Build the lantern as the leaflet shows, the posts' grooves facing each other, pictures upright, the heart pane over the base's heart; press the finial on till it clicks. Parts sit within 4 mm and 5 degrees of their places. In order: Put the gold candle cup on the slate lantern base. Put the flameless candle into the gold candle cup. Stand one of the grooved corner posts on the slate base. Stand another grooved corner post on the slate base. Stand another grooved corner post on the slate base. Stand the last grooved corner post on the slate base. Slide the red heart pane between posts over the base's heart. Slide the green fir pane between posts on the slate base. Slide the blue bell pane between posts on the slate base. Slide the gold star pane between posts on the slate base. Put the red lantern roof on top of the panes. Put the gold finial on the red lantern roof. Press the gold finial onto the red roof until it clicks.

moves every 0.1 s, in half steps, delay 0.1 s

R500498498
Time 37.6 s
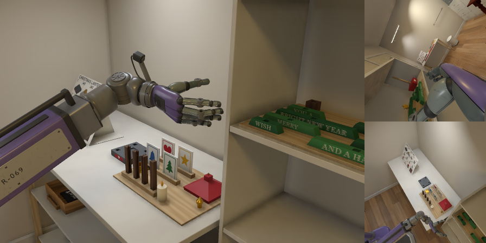C521 R514555437598488516519526405093t515490622i521603619m504605623r487605619l472601598e443567441

B500502500
B499508499
B499516498
B498524497
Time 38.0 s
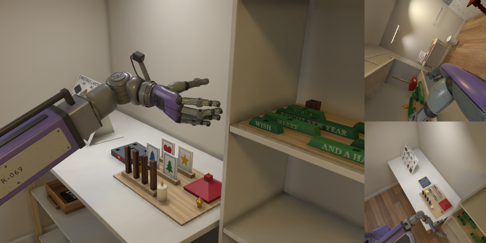C521 R513555438598489516519526405093t515490622i521603619m504605623r487605619l472601598e442567442

B497531496
B497537495
B497544494
B496550494
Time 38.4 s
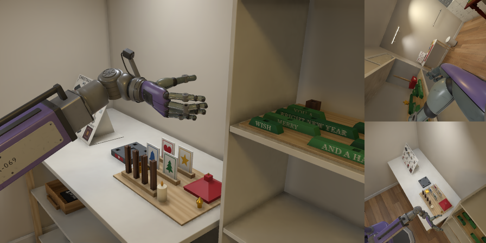C521 R505555449598488515517525405093t515490622i521603619m504605623r487605619l472601598e435567452

B495557493
B495561493
B495563492
B495566492
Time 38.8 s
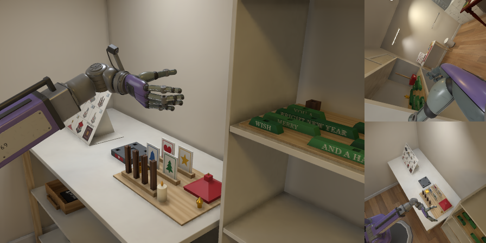C521 R492555466599488513515525405093t515490622i521603619m504605623r487605619l472601598e423567470

B495569491
B494570491
B494570491
B495570491
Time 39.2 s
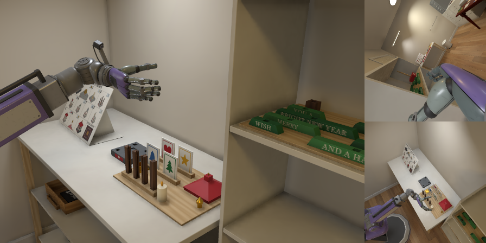C521 R477555487599488510513525404093t515490622i521603619m504605623r487605619l472601598e408567492

R500500498 B495568492
B495565492
B495561492
B495557493
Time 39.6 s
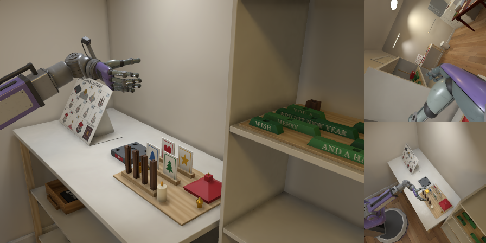C521 R462555508599488507510525404093t515490622i521603619m504605623r487605619l472601598e393567515

B495553494
B496548494
B497541495
B497533496
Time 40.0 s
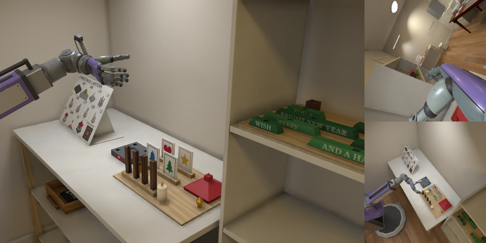C521 R451555525599488506508525404093t515490622i521603619m504605623r487605619l472601598e382567534

B498527497
B499519498
B499511498
hold
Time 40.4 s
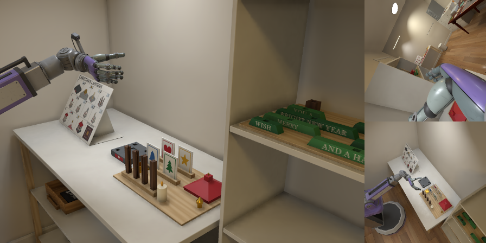C521 R447555532599488505508525404093t515490622i521603619m504605623r487605619l472601598e377567543

hold
hold
hold
hold
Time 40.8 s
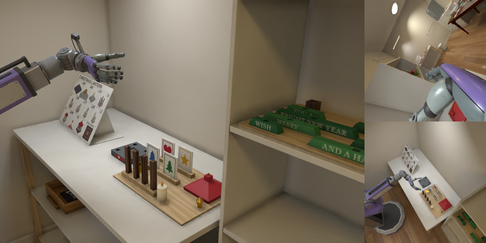C521 R446555532599488505507525404093t515490622i521603619m504605623r487605619l472601598e376567544

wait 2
Rm500498500
Ri498500500m500480500r500490503l500497501
Ri496500500m500457492r500466500l501481506
Ri495500500m502442473r502439482l505454501
Rm502457468r504441460l509440479
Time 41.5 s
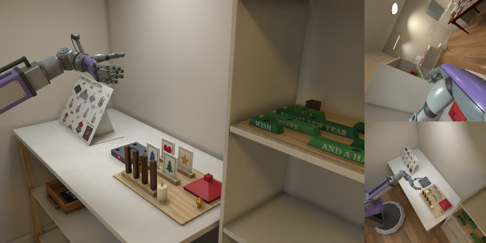C521 R446555532599488505507525404088t515490622i519603619m504582622r487591623l472595601e376567544

Rm502479478r504467465l509454468
Rm501494492r502489480l506479476
Rm500496493r500498492
R500498498t500501500r501498493l501499494
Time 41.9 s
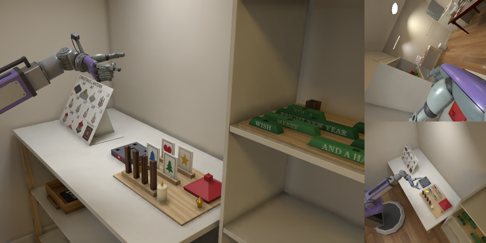C521 R446555532599488505507525404066t515490622i516603619m506539592r491534585l481534577e376567544

R505482509495494491500t500504500i500496501m500498496
R511462523490488479500t500508500i499493502
R514448535487482473500t500510500i499491502l501500499
R513446543485480472500t500510500
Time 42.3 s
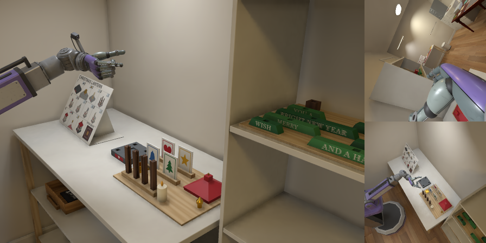C521 R448551535598482509513521403058t515494622i516599620m506536587r492532578l481533571e377567544

R510448549483478472500t500510500i500493502
R508452553481476472500t500510500
R504458558479474474500t500503500i500495501
R503464562479472478500
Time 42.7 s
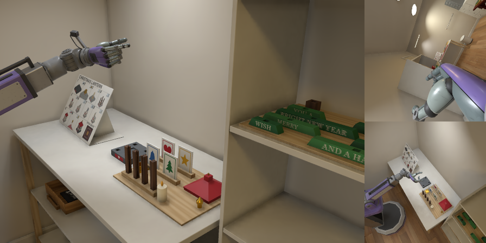C521 R450540546590466526530506405041t515507622i515591622m506536587r492532578l482532570e378568546

R499470566478472480500t499500500i500496501
R498476569478470480500t500501500i500496501
R496484571476470485500
R496490573474470487500t500502500
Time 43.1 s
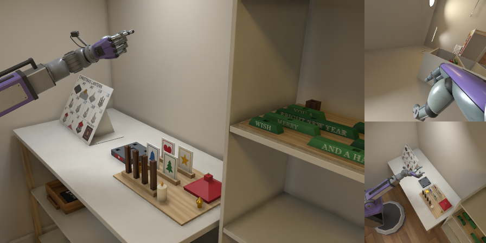C521 R450533561577459549547486413037t515508622i515586623m506536587r492532578l482532570e380569547

R494500575473470491500t500500499
R494508575473470493500t500507499i500490500m500499498r500499498l501500499
R492516573471470495500t500499500i499500500m501500500r499500500l501500500
R494524571470472499500t500500501i500499500m500500501
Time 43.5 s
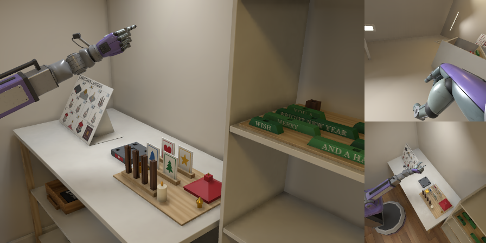C521 R448533578562465570562467429033t515511621i515582623m506536586r492531578l482532570e382571549

R494534569470472503500i500505500l500500501
R495542567468474506500
R495550561469476508500r500500499
R496554557467476510500
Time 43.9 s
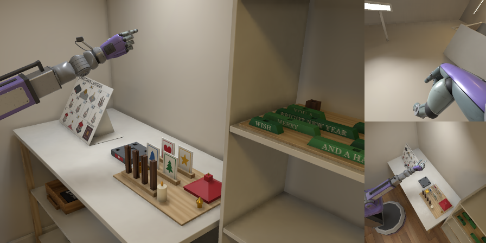C521 R447541594548483586574455450033t515511622i515583623m506536587r491532579l482532570e384572550

R496560551467478512500
R499566544465482514500
R500572536466484516500
R503578530464488520500
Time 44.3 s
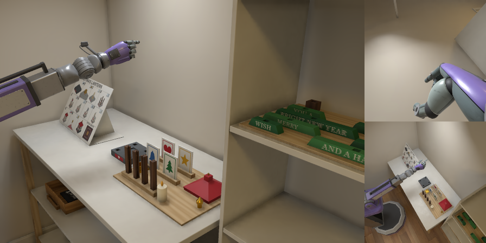C521 R445554605534506594583452473034t515511622i515584623m506536587r491532578l481532570e387574551

R502580522466490520500
R504580516466492520500
R505580508466494522500
R506580501466498522500
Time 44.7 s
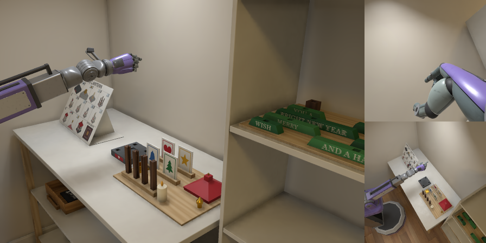C521 R446572611524533591591460490034t515511622i515584623m506536587r491532578l481532570e390576553

R507580493466502522500
R507582487464504524500
R508578481466506524500
R509574475468506522500
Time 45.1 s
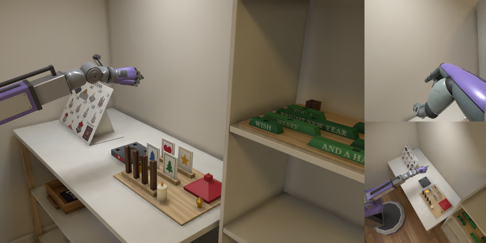C521 R447591610517557580596474498034t515511622i515584623m506536587r491532578l482532570e392578554

R511572469468510522500
R508570463466512522500
R508566459468514522500
R509562457468516520500
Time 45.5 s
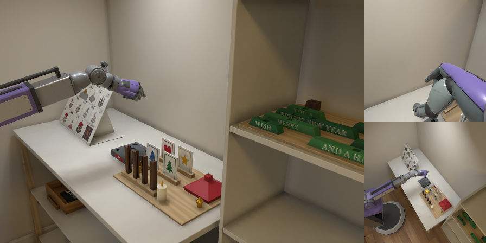C521 R449607604511576564599489496034t515511622i515584623m506536587r491532578l482532570e396580556

R509558453468518520500
R508552449470520517500
R508548445470522515500
R508544445470522515500
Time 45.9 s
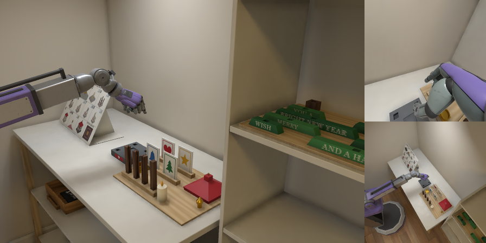C521 R451621594507589545599501484034t515511622i515584623m506536587r491532578l481532570e399582558

R506540445472522515500
R508536443471524513500
R508532443471526513500
R508530445471526511500
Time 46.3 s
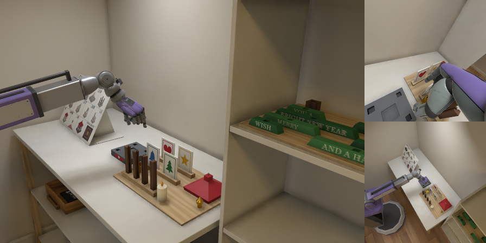C521 R452630581503597525594506467034t515511622i515584623m506536587r491532578l481532570e403585560

R508528447471526509500
R509526451471528509500
R515526458473528509500
R522530463473526509500
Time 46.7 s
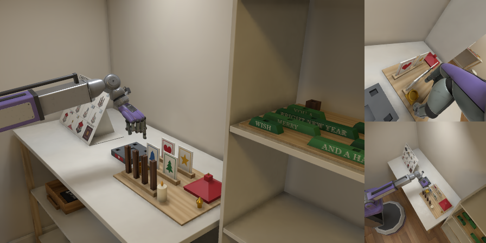C521 R454637569498600505586504448034t515511622i515584623m506536587r491532578l481532570e409589564

R517524476481518506500
hold
R500500498
hold
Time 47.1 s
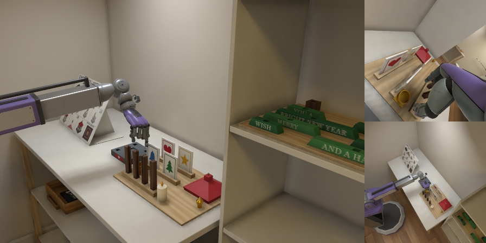C521 R457641564493599492578500437034t515511622i515584623m506536587r491532578l481532570e415593568

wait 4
R500496496
hold
hold
hold
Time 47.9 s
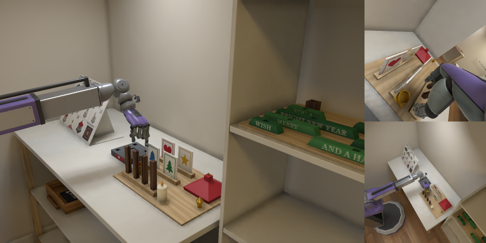C521 R457641564494599492578500437034t515511622i515584623m506536587r491532578l481532570e416593568

R500526500
R500556500
R500580502
R502588502498502500500
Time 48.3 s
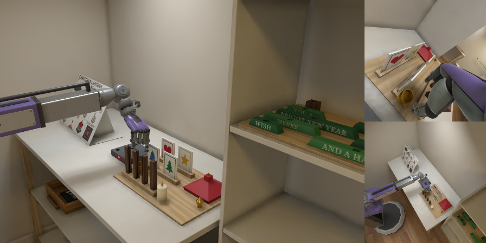C521 R457649564493599492578500437034t515511622i515584623m506536587r491532578l481532570e416598568

R502578502
R500562500
R498544500
R500530498
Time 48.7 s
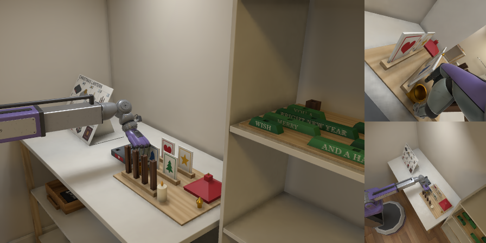C521 R458665565493599491577500437034t515511622i515584623m506536587r491532578l481532570e416612570

R500514498
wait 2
Rt500504499i500497500
Rt500506499i500496500
Rt500505500i500496500
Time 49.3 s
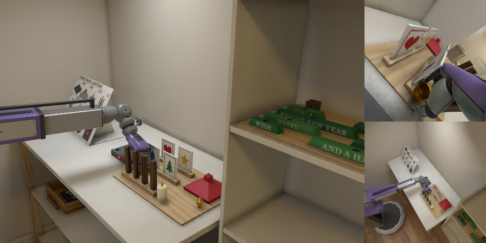C521 R458668565493599491577500437031t515513622i515582623m506536587r491532578l481532570e416616570

Rt500502500i500495500
Ri500494500
Rt500501500
Rt500502500i499495500
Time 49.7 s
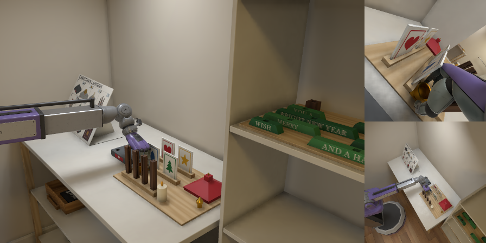C521 R458668565493599491577500437025t515516622i515577623m506536587r491532578l481532570e416616570

Rt500503500i499495500
Rt500503500i500494500
Ri501494499m500500499
Rt501512498i502486498m500499497r500499496l501500498
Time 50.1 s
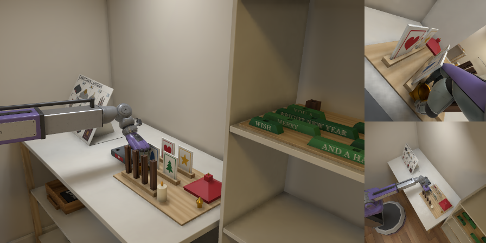C521 R458668565493599491577500437022t515517622i515573623m506536587r491532578l481532570e416616570

Rt502522494i503479495m500498496l502499496
R500494498t502524493i503478495m500498496r501499496
R500484498t502524493i503477494m500498496r500499496l502500496
R500476498m500498496r500499496l502500496
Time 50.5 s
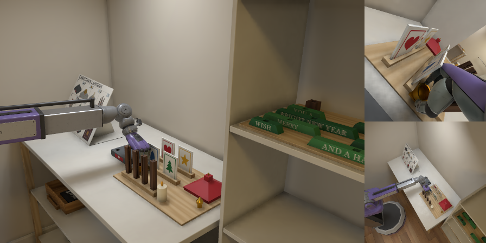C521 R458668565493599491577500437019t515518622i515571623m506534584r491531575l483531567e417616570

R498472498m500499496r500499496l501499496
R498478498t502523494m500499496r500499496l501499496
R500488498i503476495m500499496r500499496l500499496
Rm500499496r500499496
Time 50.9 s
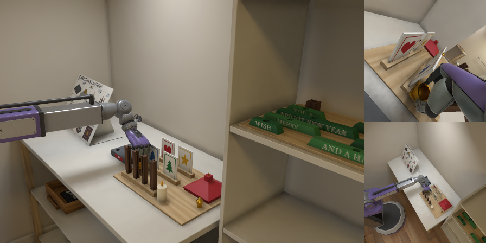C521 R458663565493599491577500437018t515518622i515571623m506533579r492529571l483530561e416612570

Rm500499496r500499496l500500498
Ri504476494m500500496r500500496
R498492498
R498474498m500500497r500500497l501501499
